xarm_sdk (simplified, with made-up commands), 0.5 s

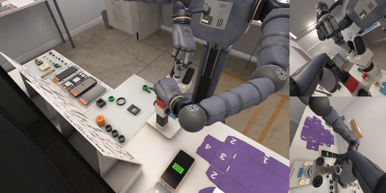R 467 13 343, 21 -16 -96, 60 80 0, 24, tips 14 25 124, 23 64 125, 6 63 125, -10 43 56, -22 42 51. L 557 4 265, -27 -51 -82, 50 65 -57, 0, tips 21 -44 80, 18 -48 124, 6 -44 74, -10 -40 66, -22 -39 60. Base. Camera 942 232 754, -50 -42 -75, -59 80 -5
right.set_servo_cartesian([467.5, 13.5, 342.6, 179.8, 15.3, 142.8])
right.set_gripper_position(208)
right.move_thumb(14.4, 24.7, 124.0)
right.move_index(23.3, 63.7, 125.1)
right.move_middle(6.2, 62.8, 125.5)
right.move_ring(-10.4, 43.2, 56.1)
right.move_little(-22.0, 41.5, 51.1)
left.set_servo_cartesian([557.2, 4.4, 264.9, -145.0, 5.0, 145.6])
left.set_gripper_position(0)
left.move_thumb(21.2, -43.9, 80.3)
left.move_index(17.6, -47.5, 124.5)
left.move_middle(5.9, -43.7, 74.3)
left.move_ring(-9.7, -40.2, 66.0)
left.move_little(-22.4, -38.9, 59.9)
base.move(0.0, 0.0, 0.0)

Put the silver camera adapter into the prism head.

right.set_servo_cartesian([468.1, 13.6, 333.4, 179.0, 15.9, 142.6])
right.set_gripper_position(73)
right.move_thumb(14.5, 34.1, 121.9)
right.move_index(22.6, 59.4, 123.9)
right.move_middle(5.8, 55.8, 122.6)
right.move_ring(-10.8, 42.7, 55.6)
right.move_little(-21.3, 40.7, 51.7)
left.set_servo_cartesian([557.0, 4.6, 265.0, -145.0, 5.0, 145.6])
left.move_thumb(21.7, -44.6, 81.1)
left.move_index(17.6, -47.5, 124.8)
left.move_middle(5.9, -43.4, 74.2)
left.move_ring(-9.8, -40.3, 66.2)
left.move_little(-22.2, -39.0, 60.5)
